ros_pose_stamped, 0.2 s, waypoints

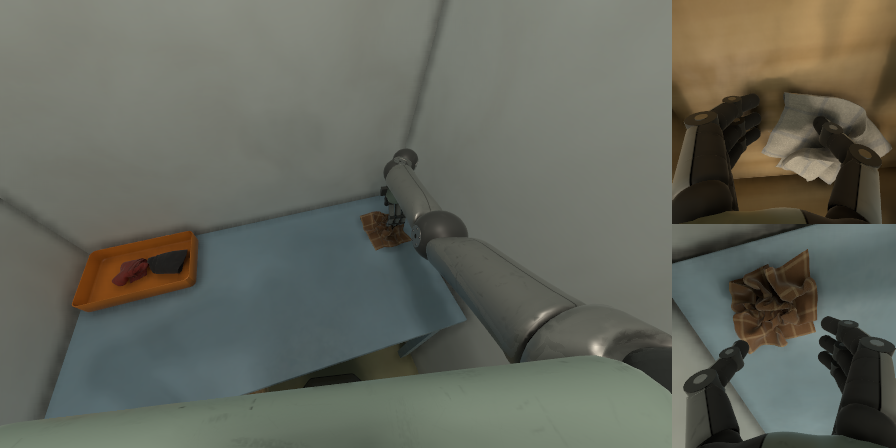R 700 -271 939, -2 1 -100, -100 -5 2, 83, tips 0 -51 145, 23 50 147, 0 49 147, -23 50 146. L 63 316 703, 2 0 -100, 100 2 2, 61, tips 0 44 145, 23 -36 146, 0 -35 146, -23 -36 146. Base. Head -6 53. Camera 129 -6 1649, 60 -6 -80, -10 -100 0
right_pose: {position: {x: 0.6999, y: -0.2713, z: 0.9393}, orientation: {x: 0.725, y: -0.688, z: -0.014, w: 0.003}}
right_gripper: {position: 0.0828}
right_thumb: {thumb_x: 0.0000, thumb_y: -0.0513, thumb_z: 0.1452}
right_index: {index_x: 0.0230, index_y: 0.0496, index_z: 0.1465}
right_middle: {middle_x: 0.0000, middle_y: 0.0492, middle_z: 0.1466}
right_ring: {ring_x: -0.0230, ring_y: 0.0496, ring_z: 0.1465}
left_pose: {position: {x: 0.0633, y: 0.3156, z: 0.7034}, orientation: {x: 0.701, y: 0.713, z: 0.007, w: 0.007}}
left_gripper: {position: 0.0610}
left_thumb: {thumb_x: 0.0000, thumb_y: 0.0441, thumb_z: 0.1448}
left_index: {index_x: 0.0230, index_y: -0.0359, index_z: 0.1465}
left_middle: {middle_x: 0.0000, middle_y: -0.0346, middle_z: 0.1465}
left_ring: {ring_x: -0.0230, ring_y: -0.0358, ring_z: 0.1464}
base: {forward: 0.0000, left: 0.0000, turn_left: 0.000}
head: {pan: -0.099, tilt: 0.919}

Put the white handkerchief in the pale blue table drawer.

right_pose: {position: {x: 0.7003, y: -0.2709, z: 0.9392}, orientation: {x: 0.725, y: -0.689, z: -0.012, w: 0.001}}
right_gripper: {position: 0.0831}
right_thumb: {thumb_x: 0.0000, thumb_y: -0.0514, thumb_z: 0.1450}
right_index: {index_x: 0.0230, index_y: 0.0493, index_z: 0.1465}
right_middle: {middle_x: 0.0000, middle_y: 0.0495, middle_z: 0.1466}
right_ring: {ring_x: -0.0230, ring_y: 0.0493, ring_z: 0.1464}
left_pose: {position: {x: 0.0585, y: 0.3154, z: 0.7016}, orientation: {x: 0.686, y: 0.727, z: 0.006, w: 0.006}}
left_gripper: {position: 0.0713}
left_thumb: {thumb_x: 0.0000, thumb_y: 0.0425, thumb_z: 0.1448}
left_index: {index_x: 0.0230, index_y: -0.0435, index_z: 0.1464}
left_middle: {middle_x: 0.0000, middle_y: -0.0472, middle_z: 0.1463}
left_ring: {ring_x: -0.0230, ring_y: -0.0434, ring_z: 0.1463}
base: {forward: -0.0007, left: 0.0000, turn_left: 0.000}
